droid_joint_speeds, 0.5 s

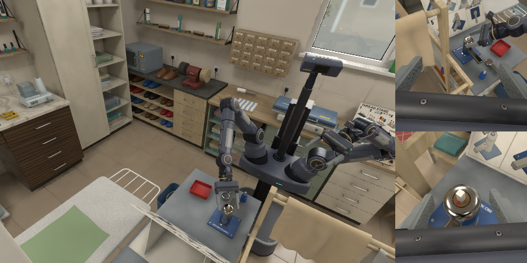R joints 14 35 18 97 30 12 104, 624 -124 122, 62 49 -61, 62 -78 0, 80. L joints -89 -31 -37 102 -40 60 -172, 392 139 428, 65 -54 -53, -64 -77 0, 110. Torso joints 477. Base. Camera 1275 -1 993, -73 -37 -58, -51 86 9

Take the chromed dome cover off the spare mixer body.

[0.01, 0.04, 0.01, -0.01, 0.01, -0.03, -0.02, 0.64, 0.00, 0.00, 0.00, 0.00, 0.00, 0.00, 0.00, 0.00, 0.000, 0.000, 0.000, 0.000]
